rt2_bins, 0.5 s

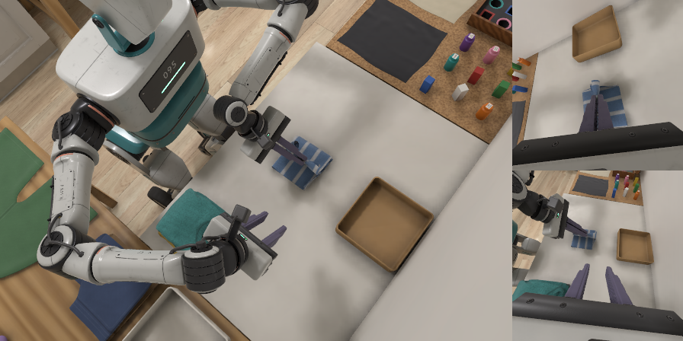R 545 -192 211, 7 57 -82, 99 -14 -1, 39. L 495 20 69, 58 19 -80, -12 -94 -31, 4. Base. Camera 692 -330 1065, -26 25 -93, 85 52 -10

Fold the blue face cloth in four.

0 133 123 130 128 128 128 177 126 111 103 149 126 127 255 128 128 128
